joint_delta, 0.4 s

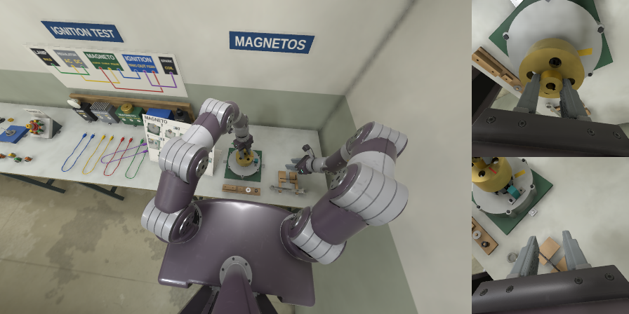R joints 30 28 58 83 85 38 19, 429 -244 934, 39 48 -79, 77 -64 -1, 40. L joints -18 50 30 65 18 44 -132, 466 6 926, -19 -17 -97, 70 -72 -2, 35. Torso joints 829. Base. Camera 11 6 1688, 49 6 -87, 11 -99 0

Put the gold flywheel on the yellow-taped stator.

R500500501500501500499500 L500532502480505487494465
